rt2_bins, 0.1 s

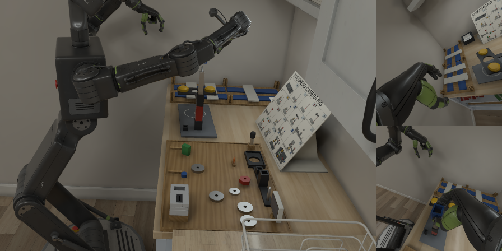R 505 6 1231, -50 11 -86, 22 98 -1, 25, tips 15 27 124, 23 67 126, 7 67 125, -10 43 56, -22 42 51. L 372 381 1246, 17 2 -99, -98 -8 -17, 60, tips 15 -10 124, 24 -84 126, 6 -85 126, -10 -40 66, -21 -39 59. Base. Camera 5 -1378 1667, 28 84 -46, 96 -28 5

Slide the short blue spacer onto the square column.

0 128 128 127 128 128 128 228 128 128 128 128 128 128 128 128 128 128 128 128 128 128 128 128 127 128 128 128 128 97 128 128 128 128 128 128 128 128 128 128 128 128 128 128 128 128 128 128
